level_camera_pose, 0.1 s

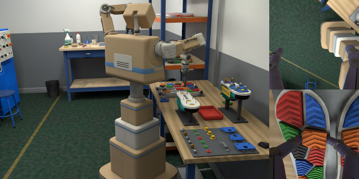R 393 594 2026, 0 99 15, -4 15 -99, 47, tips 0 -32 146, 0 32 146. L -45 265 2262, 0 100 0, 68 0 -73, 126, tips 0 75 146, 0 -74 147. Base. Camera 649, -1 30 95, 100 2 0
R598649756500599515496515401047t500500500i500500500 L489566815500600500568500427126t500500500i500500500 B500500500

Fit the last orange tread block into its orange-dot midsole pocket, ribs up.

R598649756500599515496515401052t500497500i500503500
